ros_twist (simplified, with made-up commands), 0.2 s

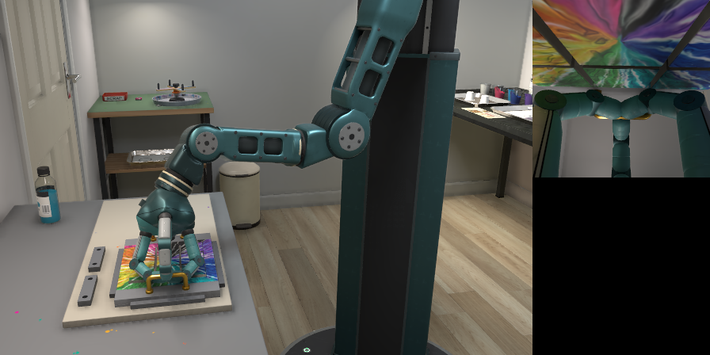R 470 -291 745, 66 31 -68, -9 94 34, 3, tips 0 -7 132, 7 4 132, -12 7 134. Base. Camera 1083 67 1150, -90 -29 -32, -30 95 -1

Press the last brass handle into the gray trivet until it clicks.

twist: {linear: {x: 0.001, y: 0.000, z: -0.005}, angular: {x: 0.00, y: 0.00, z: 0.00}}
gripper: {position: 0.003}
thumb: {thumb_x: 0.000, thumb_y: 0.000, thumb_z: 0.000}
index: {index_x: 0.000, index_y: 0.000, index_z: 0.000}
middle: {middle_x: 0.000, middle_y: 0.000, middle_z: 0.000}
cmd_vel: {linear: {x: 0.000, y: 0.000}, angular: {z: 0.00}}
